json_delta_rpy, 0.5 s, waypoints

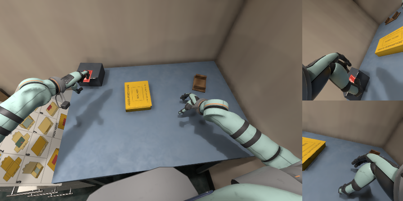R 417 -281 829, 26 43 -86, 86 -52 0, 70, tips 13 -2 104, 18 81 105, 3 81 105. L 594 121 905, 35 -25 -91, -63 65 -42, 27, tips 13 -13 91, 13 -67 91, 5 -37 63. Base. Head -17 50. Camera 113 -23 1390, 54 -19 -82, -29 -96 3

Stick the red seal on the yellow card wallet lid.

{"right": {"position": {"x": 0.1, "y": -0.2, "z": -0.2}, "rotation": {"roll": 0.1, "pitch": 0.0, "yaw": -0.1}, "thumb": {"thumb_x": 0.1, "thumb_y": -0.1, "thumb_z": 0.0}, "index": {"index_x": 0.0, "index_y": 0.2, "index_z": 0.0}, "middle": {"middle_x": 0.0, "middle_y": 0.3, "middle_z": 0.0}}, "left": {"position": {"x": 43.6, "y": 23.4, "z": -38.0}, "rotation": {"roll": -6.1, "pitch": -3.5, "yaw": 17.5}, "grip": 0.22, "thumb": {"thumb_x": 0.9, "thumb_y": -4.3, "thumb_z": -0.8}, "index": {"index_x": 1.1, "index_y": 9.5, "index_z": 0.0}, "middle": {"middle_x": 0.5, "middle_y": 1.1, "middle_z": -1.5}}, "base": {"forward": 0.1, "left": 0.2, "turn_left": 0.0}, "head": {"pan": 0.1, "tilt": -0.1}}
